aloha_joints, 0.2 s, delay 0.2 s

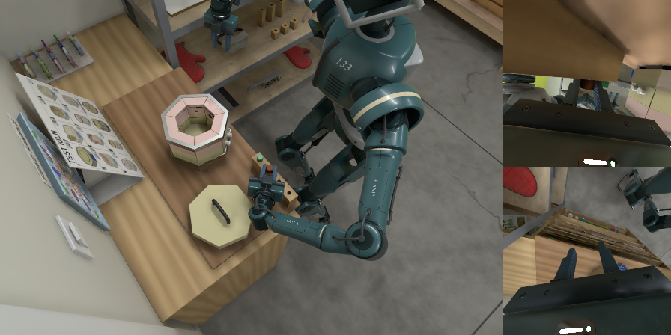R joints 76 74 -69 117 -89 92 -14, 399 -322 991, 7 8 -99, -83 56 -1, 40. L joints 60 63 -92 98 -30 67 -111, 327 161 885, -36 -87 -34, 92 -39 0, 25. Torso joints 399. Base. Camera 509 635 1872, -11 -44 -89, -98 21 2
[1.040, 1.103, -1.604, 1.713, -0.532, 1.163, -1.938, 0.23, 1.322, 1.296, -1.208, 2.040, -1.559, 1.608, -0.246, 0.37, 0.399, 0.000, 0.000, 0.000]

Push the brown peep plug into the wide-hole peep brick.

[1.060, 1.122, -1.594, 1.744, -0.533, 1.166, -1.908, 0.14, 1.322, 1.297, -1.208, 2.040, -1.559, 1.607, -0.246, 0.37, 0.400, 0.000, 0.000, 0.000]
